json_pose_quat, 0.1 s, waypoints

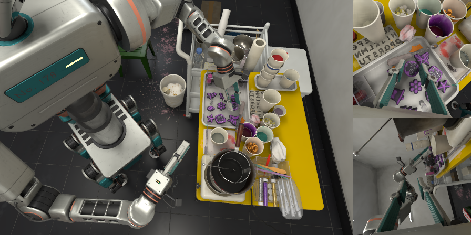R 445 192 152, -26 96 5, -1 5 -100, 30. L 420 511 65, 52 0 -86, -2 -100 -1, 39. Camera 603 50 871, -34 25 -91, 65 76 -3
{"right": {"position": [0.445, 0.192, 0.152], "rotation": [0.720, -0.682, -0.089, 0.094], "gripper": 0.030}, "left": {"position": [0.420, 0.511, 0.065], "rotation": [0.002, -0.963, 0.009, -0.268], "gripper": 0.039}}

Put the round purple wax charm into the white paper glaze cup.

{"right": {"position": [0.445, 0.192, 0.151], "rotation": [0.721, -0.681, -0.089, 0.091]}, "left": {"position": [0.420, 0.475, 0.149], "rotation": [-0.038, -0.952, 0.159, -0.257], "gripper": 0.034}}
